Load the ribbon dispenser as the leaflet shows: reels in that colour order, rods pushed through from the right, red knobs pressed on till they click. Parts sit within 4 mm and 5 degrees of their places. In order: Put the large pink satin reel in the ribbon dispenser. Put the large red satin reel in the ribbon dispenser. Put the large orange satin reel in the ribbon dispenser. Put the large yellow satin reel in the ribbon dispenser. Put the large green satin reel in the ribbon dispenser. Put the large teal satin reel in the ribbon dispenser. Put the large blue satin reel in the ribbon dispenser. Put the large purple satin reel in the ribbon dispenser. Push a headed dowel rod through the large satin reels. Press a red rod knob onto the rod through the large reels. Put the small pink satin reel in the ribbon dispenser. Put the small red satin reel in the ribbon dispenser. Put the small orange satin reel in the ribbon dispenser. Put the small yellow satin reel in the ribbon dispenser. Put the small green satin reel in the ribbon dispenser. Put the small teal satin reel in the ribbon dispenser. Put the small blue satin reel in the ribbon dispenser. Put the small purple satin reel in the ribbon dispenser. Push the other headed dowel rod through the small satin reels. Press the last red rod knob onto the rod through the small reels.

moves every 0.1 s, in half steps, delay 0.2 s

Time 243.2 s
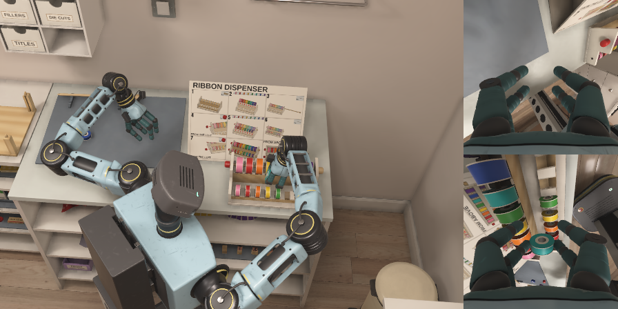C551 R546854514486596523481520404050t519467631i519533631m481528632r481476632e556797425 L430852557541589479584455471037t518527631i519473631m481473631r481527631e372826506

R558558486498488478500 L360534553512482531500e495468484
R532568495 L360534553512482531500
R514562501 L360534553512482531500
R504552505 L360536553511482532500
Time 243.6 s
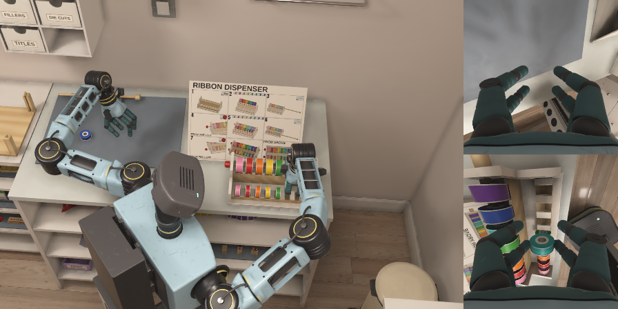C551 R560861511500598521493521402050t519467631i519533631m481528632r481476632e558798423 L408858566528595487593469478037t518527631i519473631m481473631r481527631e370818501

R501534504 L358536551511482532500
L360536553511482532500e507492515
L370536546511484530500e508496522
L389538541510486525500e509502526
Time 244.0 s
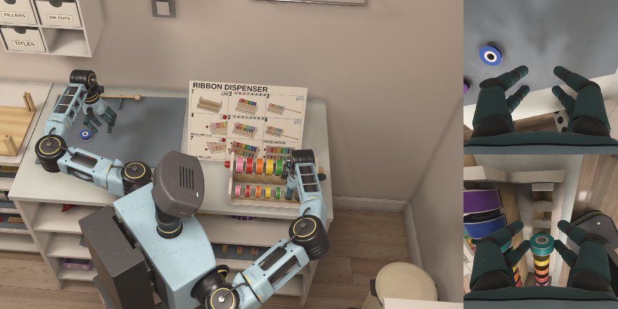C551 R561869512501598521494521402050t519467631i519533631m481528632r481476632e558802424 L386863575514599494598485486037t518527631i519473631m481473631r481527631e370816502

L415538528508488519500
L446532519506492513500
L469524510505496509500
hold
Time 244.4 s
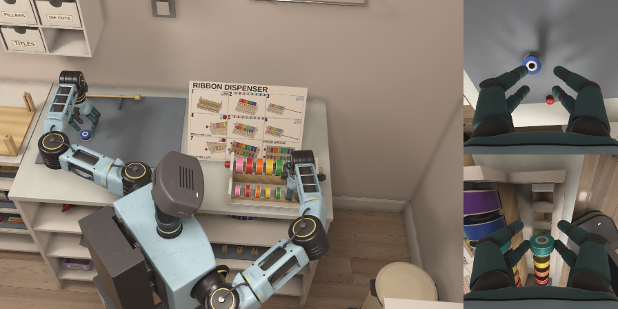C551 R561870512501598521494521402050t519467631i519533631m481528632r481476632e558803425 L370870581503600499600497493037t518527631i519473631m481473631r481527631e371816505

L494506499
hold
hold
hold
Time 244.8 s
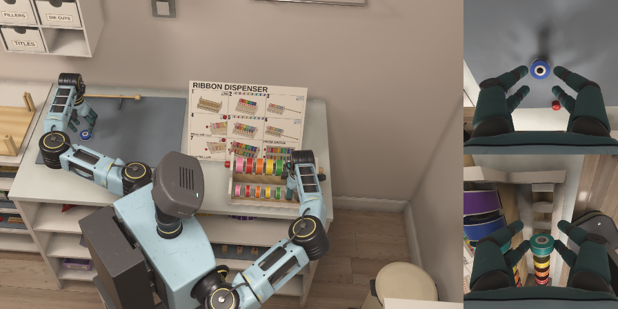C551 R561870512501598521494521402050t519467631i519533631m481528632r481476632e558803424 L367872582500600500600500494037t518527631i519473631m481473631r481527631e372816506

R499506498 L499512498
R500516500 L499528498
R501526504 L499542498
R502532506 L499548498
R501530504 L499544498
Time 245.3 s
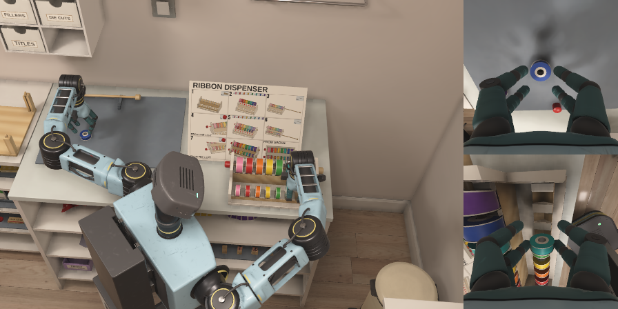C551 R561871512501598521494521402050t519467631i519533631m481528632r481476632e558803425 L367875582500600500600500494037t518527631i519473631m481473631r481527631e372816506

R500522503 L499536498
L500524497
hold
hold
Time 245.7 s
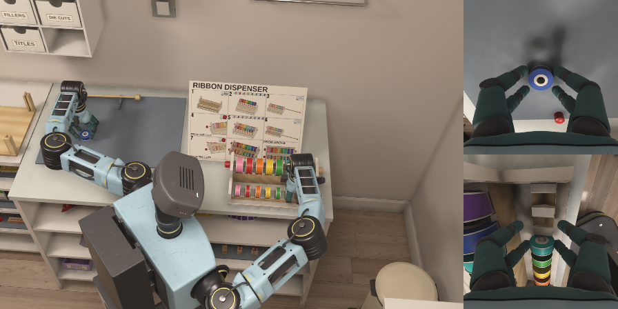C551 R561876513501598520494521402050t519467631i519533631m481528632r481476632e558806426 L367882583500600500600500494037t518527631i519473631m481473631r481527631e372818506

hold
hold
Rm500506500r500491500
Rm500510500r500487500
Rm500513499r500487500
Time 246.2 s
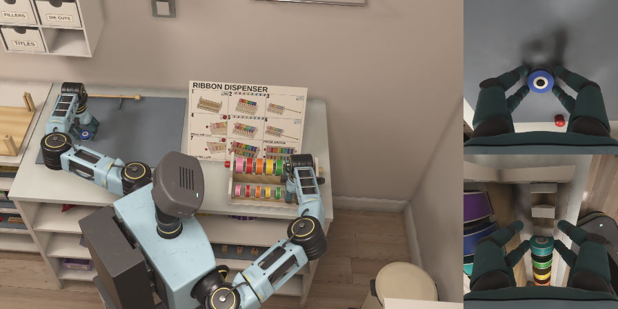C551 R561876513501598521494521402050t519467631i519533631m481528632r481476632e558807426 L367883582500600500600500494037t518527631i519473631m481473631r481527631e372818506

Rm500507499r500490499
Rm500500499r500498499
Rm500496500r500502500
Rm500496500r500503500
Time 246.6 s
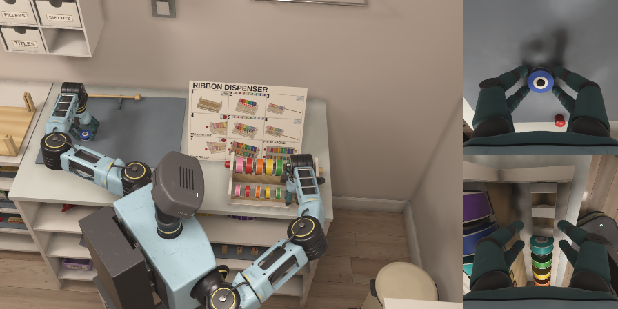C551 R561876513501598521494521402050t519467631i519533631m481539632r481463631e558807426 L367883582500600500600500494037t518527631i519473631m481473631r481527631e372818506

Rm500497500
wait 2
Lt500488500i500513500m500513500r500487500
hold
Lt500493500i500506500m500507500r500493500
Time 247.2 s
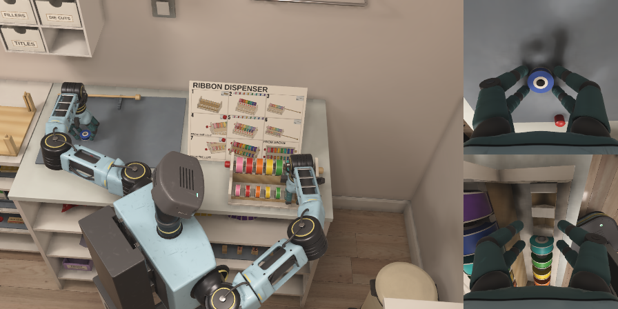C551 R561876513501598521494521402050t519467631i519533631m481535631r481465631e558807426 L367883582500600500600500494037t518527631i519473631m481473631r481527631e372818506

Lt500497498i500507497m500507497r500493497
Lt500491496i500516493m500516493r500484493
Lt500486494i500523489m500524489r500477489
R499494496 L500492497m500522490r500478490
